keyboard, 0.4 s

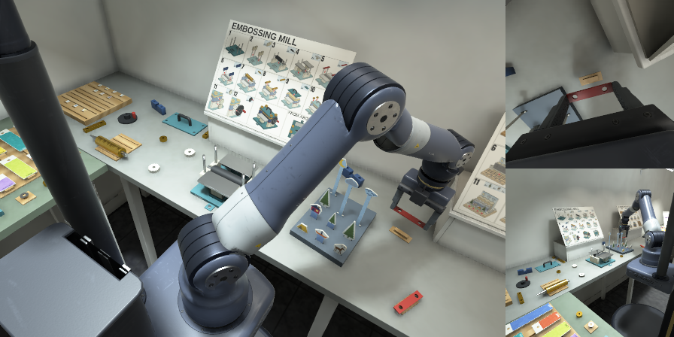R 454 626 544, 1 100 1, 69 1 -73, 83. Base. Camera 702, 3 66 75, 100 -5 0

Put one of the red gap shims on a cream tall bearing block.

> a62 r78 w22 e8 x10
